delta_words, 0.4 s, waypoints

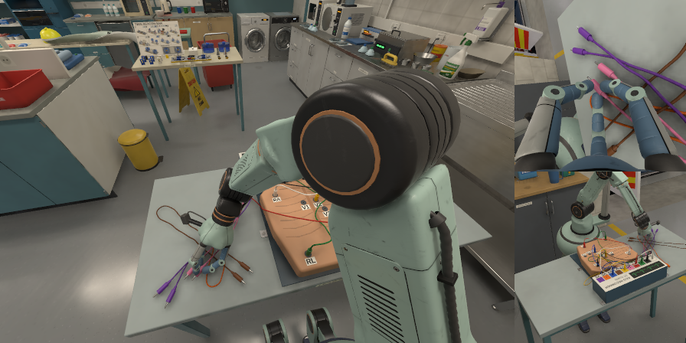R -150 558 180, -39 76 -51, 47 65 60, 12, tips 0 -20 146, 11 2 146, -11 1 145. Base. Head -13 46. Camera 587, 0 72 70, 100 0 0

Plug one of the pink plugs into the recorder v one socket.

R right 36 up 60 away 40 tipaway 11 ccw 14 tipright 6 close 12t500500500i483498492m517498491 B500500500 E500500
